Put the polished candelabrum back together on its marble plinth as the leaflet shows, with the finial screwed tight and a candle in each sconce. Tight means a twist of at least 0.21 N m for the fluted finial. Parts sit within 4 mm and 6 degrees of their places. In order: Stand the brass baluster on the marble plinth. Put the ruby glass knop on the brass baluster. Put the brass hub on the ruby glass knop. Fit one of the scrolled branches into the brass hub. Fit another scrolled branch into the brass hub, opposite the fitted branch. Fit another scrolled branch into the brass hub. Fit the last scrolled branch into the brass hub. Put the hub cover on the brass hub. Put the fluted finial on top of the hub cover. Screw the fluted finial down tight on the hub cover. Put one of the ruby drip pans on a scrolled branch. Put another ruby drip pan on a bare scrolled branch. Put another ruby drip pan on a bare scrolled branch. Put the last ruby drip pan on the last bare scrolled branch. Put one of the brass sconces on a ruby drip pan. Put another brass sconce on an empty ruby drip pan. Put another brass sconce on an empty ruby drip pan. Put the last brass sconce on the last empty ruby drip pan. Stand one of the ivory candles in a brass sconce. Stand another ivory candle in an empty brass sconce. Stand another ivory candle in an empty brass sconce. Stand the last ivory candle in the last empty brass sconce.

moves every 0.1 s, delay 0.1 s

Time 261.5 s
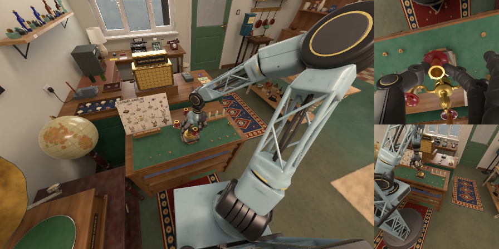C549 R517667385498600501400498494021t500477675i530595676m500521678r470602674e586524328 E492549

Rt500510497m500483494r500505497
R500501500t500503499m500494498r500502499
Rt500499500m500501500r500501500
Rr500499500
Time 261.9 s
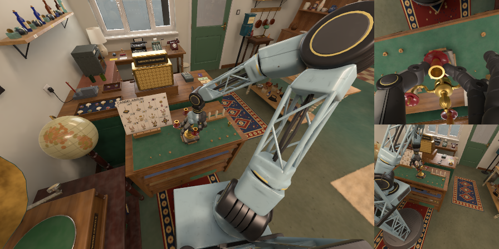C549 R517667385498600501400498494023t500476676i530595676m500522678r470603674e586524328 E492549

Rt500499500
Rm500501500r500497502
Rt500497500i500505497m500503500r500501500
Rt500493500i500513493m500508500r500510494
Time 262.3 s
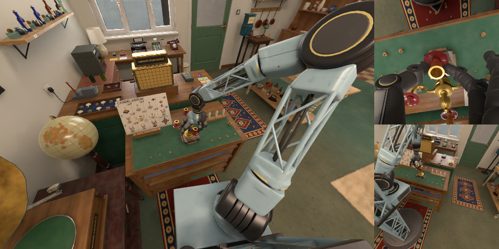C549 R517667385498600501400498494026t500474676i530596676m500524678r470601674e586524328 E492549

Rt500491500i500517491m500508500r500511493
Rt500494500i500516490r500515489
Ri500515489r500509493
R500499500i500512491r500507494
